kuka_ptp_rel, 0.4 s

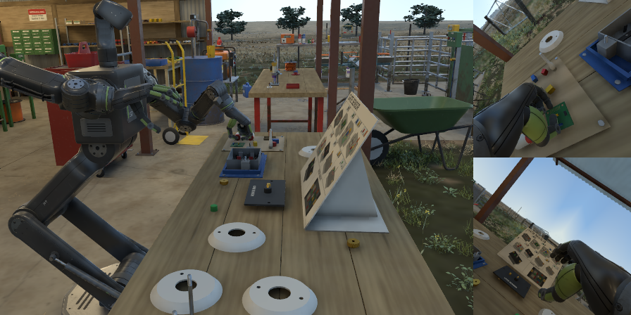R joints 56 140 -67 135 -136 -20 -120, 329 -400 245, 67 19 -71, 69 18 70, 70, tips 15 5 125, 21 89 126, 4 89 125, -12 90 122, -27 91 108. L joints 31 41 -25 125 37 -102 43, 439 224 16, -9 -2 -100, -100 -2 9, 4, tips 18 -33 106, 18 -61 107, 6 -44 74, -10 -40 66, -21 -39 60. Torso joints 308. Base. Camera 636 -1460 460, -12 95 -29, 99 12 -3

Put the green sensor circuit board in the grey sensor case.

R: GRIP(69.2)
L: PTP_REL {A1 -0.71, A2 0.17, A3 -0.05, A4 -0.15, A5 -0.39, A6 0.79, A7 -0.13}
L: GRIP(5.8)
